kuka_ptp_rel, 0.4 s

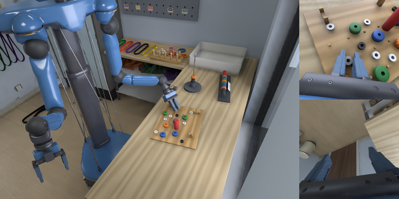R joints 23 20 110 0 -108 -23, 548 -417 241, 35 -15 -93, 3 99 -15, 94. L joints 46 -7 95 38 -61 119, 454 427 30, 71 -5 -70, -7 -100 0, 20. Torso joints 716. Base. Camera 1205 -366 1003, -62 47 -63, 64 77 -6

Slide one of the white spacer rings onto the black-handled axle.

L: PTP_REL {A1 0.47, A2 -0.61, A3 5.44, A4 -1.49, A5 -3.80, A6 3.31}
L: GRIP(0.0)
